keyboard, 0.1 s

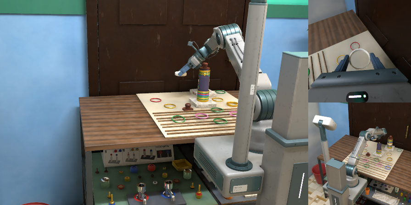R 164 422 1859, -70 71 12, 16 -1 99, 65. Base. Camera 599, 1 31 95, 100 -3 0

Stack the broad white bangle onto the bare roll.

> d20 r9 s7 k1 q3 x7
